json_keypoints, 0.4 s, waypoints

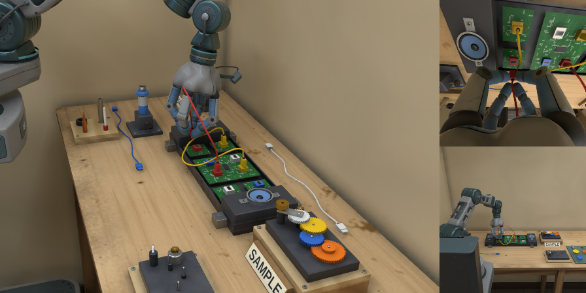R 532 -87 863, -23 -5 -97, -60 -78 18, 12, tips 0 -20 157, 20 0 157, 0 11 152, -11 0 153. Base. Camera 236 -1133 1359, 30 84 -45, 94 -33 3
{"arm": {"points": [559.0, -81.2, 979.9, 541.5, -74.3, 860.3, 522.4, -99.1, 865.9], "thumb": [0.0, -19.9, 156.6], "index": [20.1, 0.0, 156.9], "middle": [0.0, 10.8, 152.4], "ring": [-10.9, 0.0, 152.5]}, "base": [0.0, 0.0, 0.000]}

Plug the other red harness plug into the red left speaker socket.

{"arm": {"points": [566.5, -83.5, 978.8, 542.8, -80.1, 860.8, 529.6, -94.6, 864.7], "thumb": [0.0, -14.6, 154.4], "index": [10.1, 0.0, 152.3], "middle": [0.0, 11.7, 152.8], "ring": [-11.3, 0.0, 152.9]}}
